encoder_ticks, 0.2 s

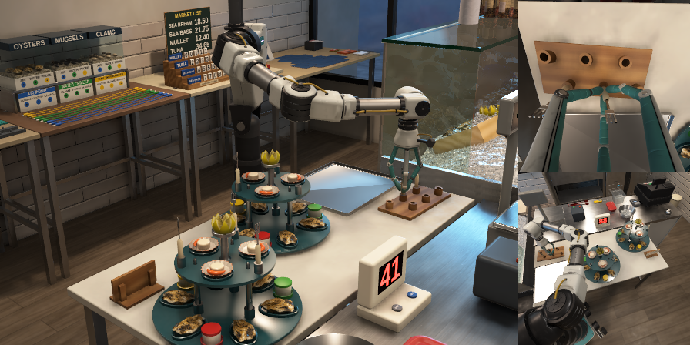R joints 71 41 -75 70 -105 87 -10, 620 -243 55, 0 -1 -100, -79 -61 0, 7, tips 0 -8 199, 10 6 199, -9 6 199. Torso joints 480. Base. Camera 763 -2118 820, -30 88 -36, 95 31 -2
2855,2513,1195,2841,855,3040,1931,7,0,-8,199,10,6,199,-9,6,199,480,0,0,2048

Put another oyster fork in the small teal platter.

2876,2520,1202,2856,864,3068,1943,0,0,0,197,0,0,196,1,-1,195,480,0,0,2048
